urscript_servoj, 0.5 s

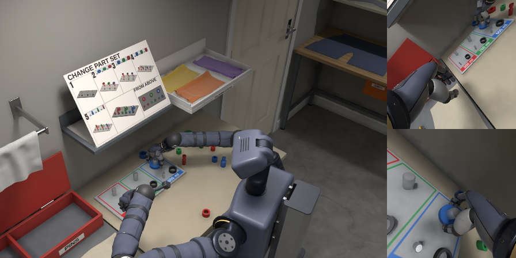R joints 61 45 -64 91 42 -69 50, 642 -260 29, 0 0 -100, 99 -11 0, 51, tips 16 14 124, 24 80 125, 6 80 125, -10 43 56, -22 42 51. L joints 117 57 -107 130 76 -61 54, 460 150 188, 0 0 -100, -91 42 0, 21, tips 16 -29 124, 21 -65 125, 4 -64 125, -13 -65 122, -27 -67 109. Torso joints 618. Base. Camera -209 986 1431, 36 -70 -62, -87 -49 4
servoj([1.0572, 0.7924, -1.1090, 1.5863, 0.7386, -1.2119, 0.8713]) # right
rq_move(119) # right
set_thumb([0.016, 0.014, 0.124]) # right
set_index([0.024, 0.080, 0.125]) # right
set_middle([0.006, 0.080, 0.125]) # right
set_ring([-0.010, 0.043, 0.056]) # right
set_little([-0.022, 0.042, 0.051]) # right
servoj([2.0377, 0.9976, -1.8614, 2.2647, 1.3240, -1.0648, 0.9339]) # left
rq_move(200) # left
set_thumb([0.016, -0.029, 0.124]) # left
set_index([0.021, -0.065, 0.125]) # left
set_middle([0.004, -0.064, 0.125]) # left
set_ring([-0.013, -0.065, 0.122]) # left
set_little([-0.027, -0.067, 0.109]) # left
set_torso([0.618])
set_base([0.000, 0.000, 0.0000])

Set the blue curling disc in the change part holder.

servoj([1.0633, 0.7930, -1.1055, 1.5909, 0.7425, -1.2213, 0.8698]) # right
rq_move(158) # right
set_thumb([0.018, 0.047, 0.116]) # right
set_index([0.022, 0.062, 0.122]) # right
set_middle([0.006, 0.064, 0.121]) # right
set_ring([-0.010, 0.043, 0.055]) # right
set_little([-0.021, 0.042, 0.051]) # right
set_thumb([0.015, -0.029, 0.124]) # left
set_middle([0.004, -0.065, 0.125]) # left
set_little([-0.028, -0.068, 0.109]) # left
set_base([0.000, 0.000, -0.0005])
